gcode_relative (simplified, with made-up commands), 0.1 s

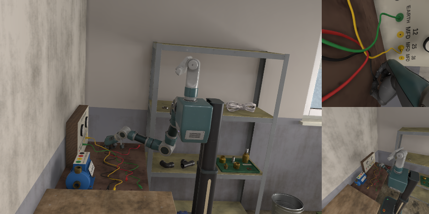R 506 -498 1, 1 -60 -80, 100 4 -2, 1, tips 18 34 106, 18 58 108, 7 43 67, -10 40 59, -21 40 54. Base. Camera 414 1512 851, -13 -96 -24, -99 11 8

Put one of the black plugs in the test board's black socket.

G91 G1 X0.3 Y0.3 Z1.4 A0.0 B0.0 C0.0 S0.0
M100 (little) -0.1 0.2 -0.9
